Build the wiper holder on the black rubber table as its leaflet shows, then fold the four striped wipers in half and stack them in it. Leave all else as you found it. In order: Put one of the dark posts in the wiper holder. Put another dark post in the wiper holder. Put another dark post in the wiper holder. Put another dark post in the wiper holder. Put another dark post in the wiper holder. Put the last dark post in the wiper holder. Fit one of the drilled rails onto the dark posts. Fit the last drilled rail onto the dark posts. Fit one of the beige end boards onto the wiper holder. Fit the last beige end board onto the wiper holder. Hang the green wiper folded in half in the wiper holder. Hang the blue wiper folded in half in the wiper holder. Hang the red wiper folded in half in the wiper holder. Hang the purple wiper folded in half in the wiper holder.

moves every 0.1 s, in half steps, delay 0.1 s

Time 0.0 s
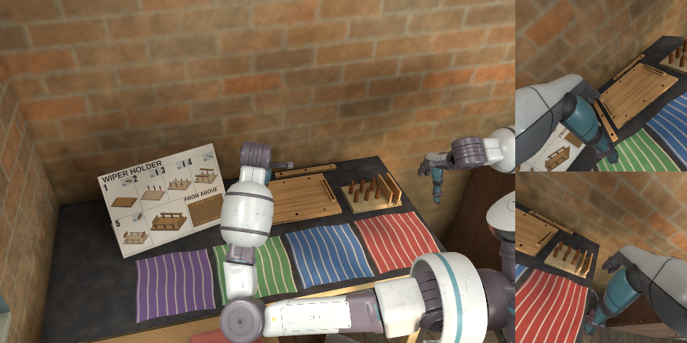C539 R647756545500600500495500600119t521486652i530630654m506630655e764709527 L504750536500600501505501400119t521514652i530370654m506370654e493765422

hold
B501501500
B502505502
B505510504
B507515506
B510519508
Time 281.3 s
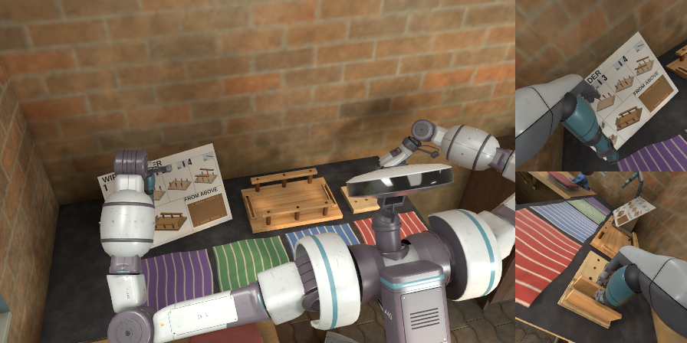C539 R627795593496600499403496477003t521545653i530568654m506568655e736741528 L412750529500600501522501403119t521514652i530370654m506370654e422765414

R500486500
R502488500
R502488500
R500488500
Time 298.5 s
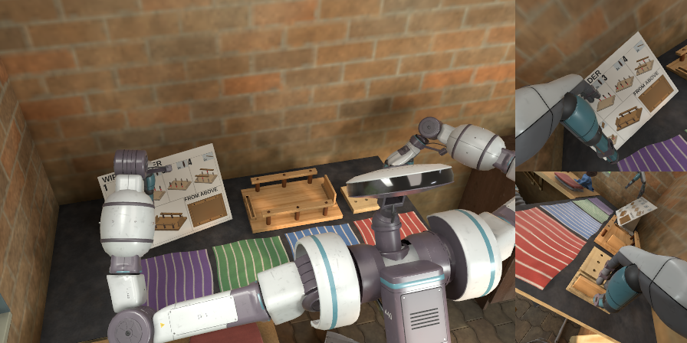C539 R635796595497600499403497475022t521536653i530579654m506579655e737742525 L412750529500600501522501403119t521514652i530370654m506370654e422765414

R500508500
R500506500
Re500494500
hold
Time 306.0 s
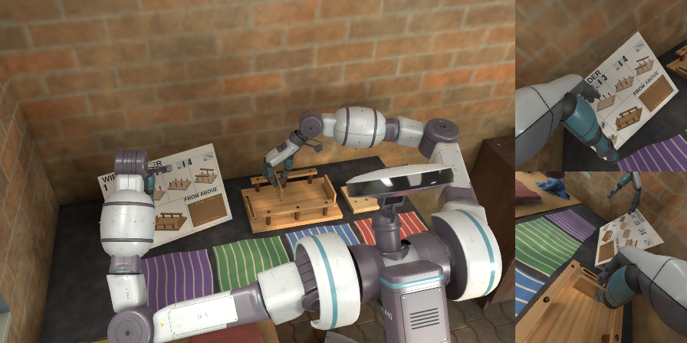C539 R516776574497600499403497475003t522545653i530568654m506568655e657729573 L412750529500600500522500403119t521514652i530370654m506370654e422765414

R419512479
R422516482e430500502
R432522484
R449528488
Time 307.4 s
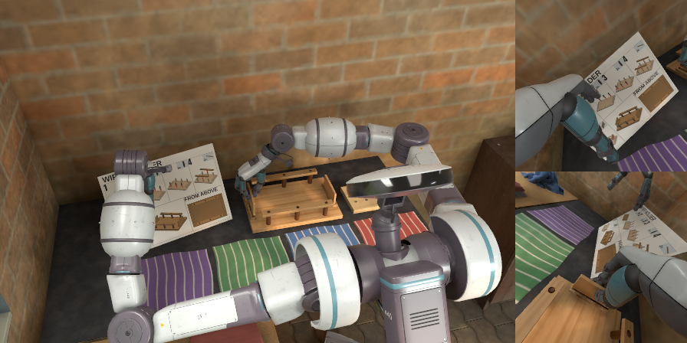C539 R493787569497600499403496475003t522545653i530568654m506568655e633733574 L412750529500600501522501403119t521514652i530370654m506370654e422765414

R498506501
R498506501502502500500
R498506501e498494500
R500506502e498492500
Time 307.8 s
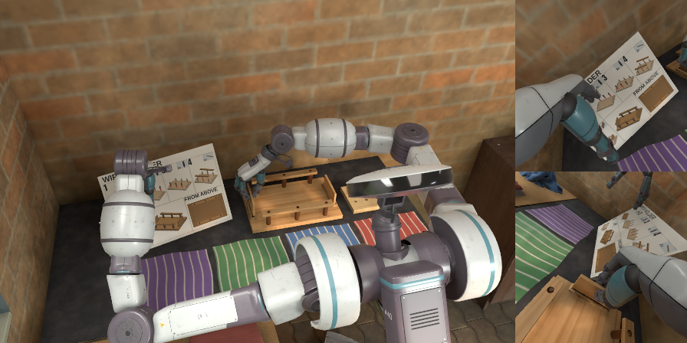C539 R493788569496600499403496476003t522545653i530568654m506568655e633733574 L412750529500600501522501403119t521514652i530370654m506370654e422765414

R500506502e498498500
R498506501
hold
hold
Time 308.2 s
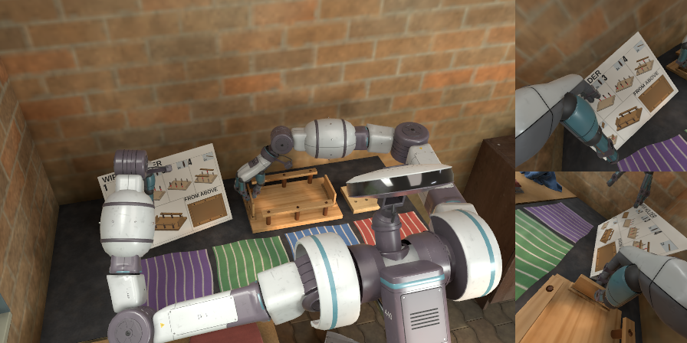C539 R493789570496600500403496476003t522545653i530568654m506568655e632733573 L412750529500600501522501403119t521514652i530370654m506370654e422765414

R500500500
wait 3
R498500500500498500500
R498502500
R500504500
R500506500
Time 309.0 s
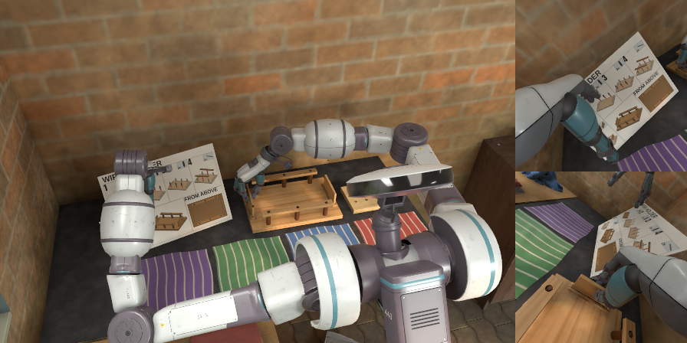C539 R492790570496600500403496475003t522545653i530568654m506568655e632734573 L412750529500600501522501403119t521514652i530370654m506370654e422765414

R500506500
R500506500
R500506500
R500508500
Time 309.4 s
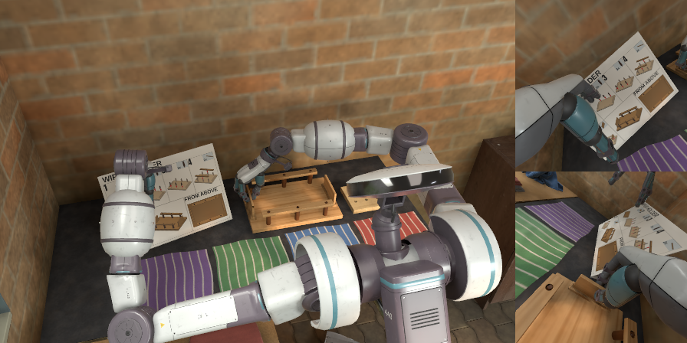C539 R492791570496600500403496475003t522545653i530568654m506568655e632734573 L412750529500600501522501403119t521514652i530370654m506370654e422765414

R500508500
R500508500
R500506500
R500508500
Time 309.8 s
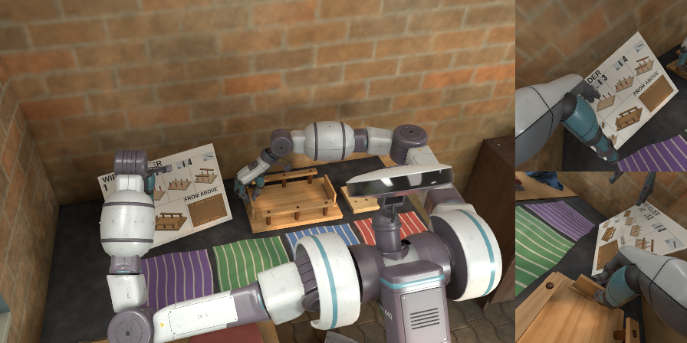C539 R492792570496600500403496475003t522545653i530568654m506568655e632735574 L412750529500600501522501403119t521514652i530370654m506370654e422765414

R500508500
R500500500
hold
hold
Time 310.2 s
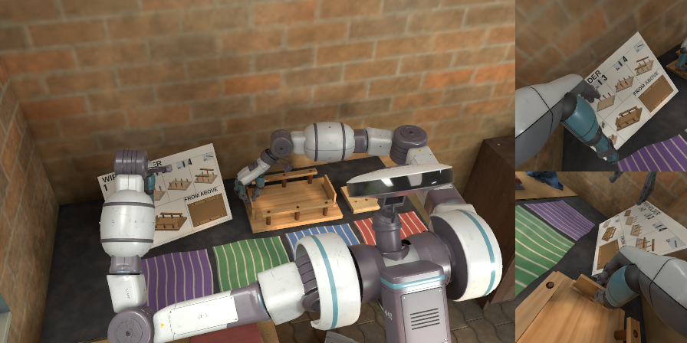C539 R492793570496600500403496475003t522545653i530568654m506568654e632736574 L412750529500600501522501403119t521514652i530370654m506370654e422765414

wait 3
Rt500512496i499493497m500495498
Rt500505499i500497499m500498499
Rt500499500i501500500m501500500
R500500500i500501500m500501500
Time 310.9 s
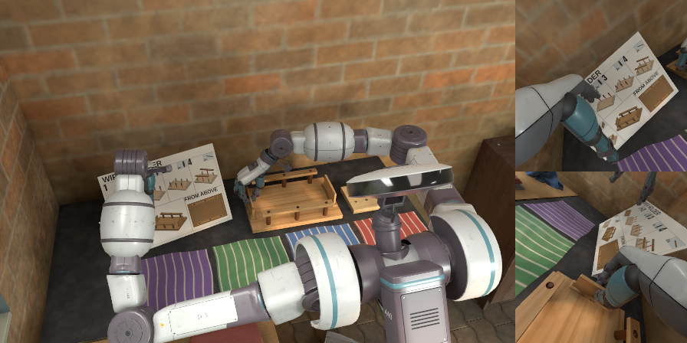C539 R492793570496600500403496475004t522544653i530569654m506568655e632736573 L412750529500600501522501403119t521514652i530370654m506370654e422765414

R500500500t500499500i500501500
Rm500501500
Rt500498500i500502500m500502500
Rt500494500i500507500m500507500
Rt500491500i500510500m500511500
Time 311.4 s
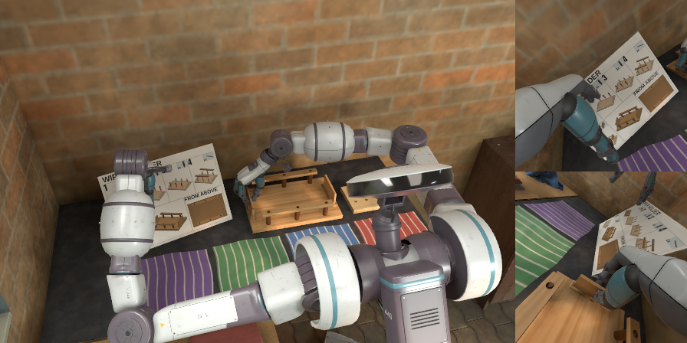C539 R492793570496600500403496475010t522541653i530572654m506571655e632736574 L412750529500600501522501403119t521514652i530370654m506370654e422765414

Rt500494500m500509500
Rt500498500
hold
Ri499500500
R500498500
hold
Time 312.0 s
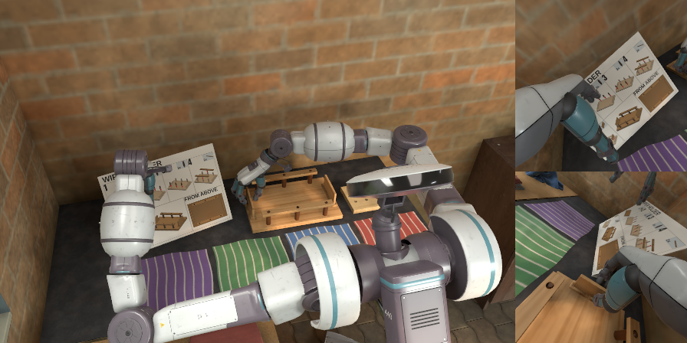C539 R492793570496600500403496475024t522536653i530580655m506580655e632736574 L412750529500600501522501403119t521514652i530370654m506370654e422765414

R500490500
R500482500
R500482500
hold
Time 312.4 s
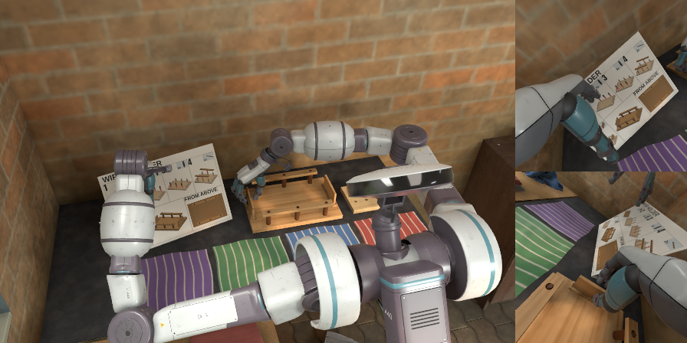C539 R492791570496600500403496475024t522536653i529580654m506580655e632735574 L412750529500600501522501403119t521514652i530370654m506370654e422765414

hold
hold
R500488500t500498500i500503500m500502500
R502476499t500494500i500506500m500506500
R505462497t500491500i500509500m500509500
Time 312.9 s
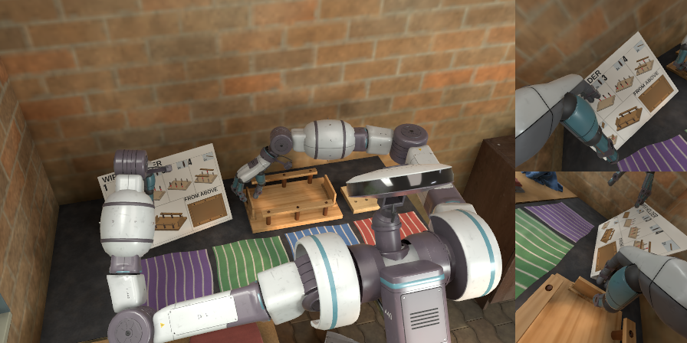C539 R492788570496600500403496475026t522535653i529581654m506581655e632733573 L412750529500600501522501403119t521514652i530370654m506370654e422765414

R507456496500502500500t500489500i500511500m500511500e506470499
R510454494500512500500t500491500i500509500m500509500e517454498
R514458491500522498500
R519466490499528498500
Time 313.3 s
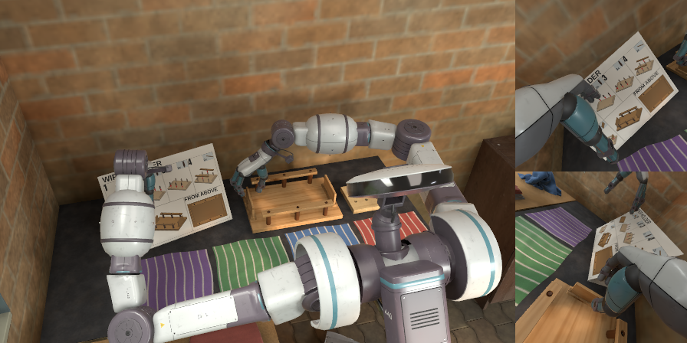C539 R494780569496600500402496480049t522524653i530593655m506593655e635725573 L412750529500600501522501403119t521514652i530370654m506370654e422765414

R521474488499530498500
R521476488499530498500
R521474488500530498500
R522474487500530498500e523442489
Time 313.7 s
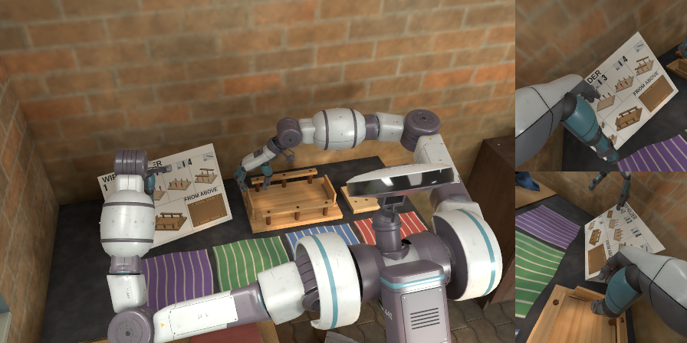C539 R498775567498600500400498498052t521522653i530594655m506594655e639718572 L412750529500600501522501403119t521514652i530370654m506370654e422765414

R522476487500530498500
R521478488499528498500
R516478491499524498500
R514486493500518498500
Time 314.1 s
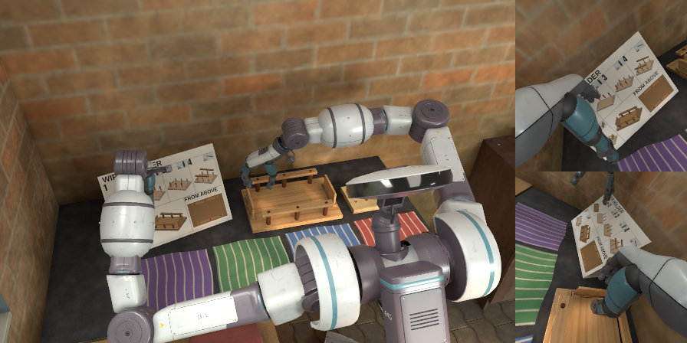C539 R502770564499600500402499519052t521522653i530594655m506594655e643708570 L412750529500600501522501403119t521514652i530370654m506370654e422765414

R508490494500512498500
R503496497500506500500
hold
hold
